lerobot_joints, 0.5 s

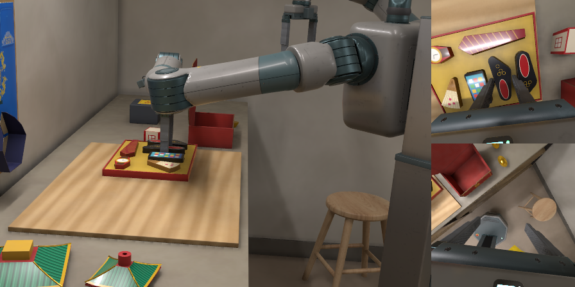R joints 115 35 -88 112 -65 97 -101, 504 -134 320, 0 0 -100, 0 -100 0, 128. L joints 66 62 -68 108 79 -94 84, 556 396 43, 0 0 -100, 65 -76 0, 52. Torso joints 654. Base. Camera -803 1483 545, 70 -67 -27, -68 -73 5
{"right_j1.pos": 114.9, "right_j2.pos": 34.5, "right_j3.pos": -88.3, "right_j4.pos": 111.5, "right_j5.pos": -65.0, "right_j6.pos": 96.9, "right_j7.pos": -101.1, "right_grip.pos": 100, "left_j1.pos": 66.1, "left_j2.pos": 61.7, "left_j3.pos": -68.0, "left_j4.pos": 107.5, "left_j5.pos": 79.4, "left_j6.pos": -93.8, "left_j7.pos": 84.1, "left_grip.pos": 41, "t1.pos": 653.7, "forward.pos": 0.0, "left.pos": 0.0, "turn_left.pos": 0.0}

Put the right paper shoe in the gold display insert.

{"right_j1.pos": 115.0, "right_j2.pos": 34.5, "right_j3.pos": -88.2, "right_j4.pos": 111.5, "right_j5.pos": -65.0, "right_j6.pos": 96.9, "right_j7.pos": -101.1, "right_grip.pos": 100, "left_j1.pos": 68.5, "left_j2.pos": 62.0, "left_j3.pos": -66.7, "left_j4.pos": 108.5, "left_j5.pos": 81.6, "left_j6.pos": -96.9, "left_j7.pos": 84.8, "left_grip.pos": 41, "t1.pos": 653.7, "forward.pos": 0.1, "left.pos": 0.0, "turn_left.pos": 0.0}
